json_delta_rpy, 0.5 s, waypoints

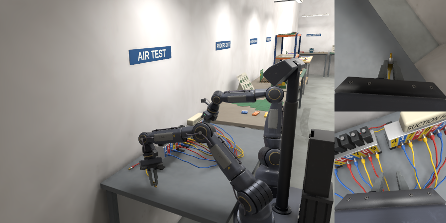R 480 -285 194, 41 -10 -91, -25 -97 0, 33. L 543 230 51, -33 28 -90, 64 77 1, 13. Base. Camera -114 1181 746, 49 -83 -27, -86 -50 -4

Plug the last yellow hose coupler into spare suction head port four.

{"right": {"position": {"x": -0.7, "y": 85.2, "z": -20.5}, "rotation": {"roll": 0.1, "pitch": -0.2, "yaw": 3.3}}, "left": {"position": {"x": -38.4, "y": 11.0, "z": 151.3}, "rotation": {"roll": 7.3, "pitch": 3.8, "yaw": -32.4}, "grip": 0.00}, "base": {"forward": 0.0, "left": -0.1, "turn_left": 0.0}}
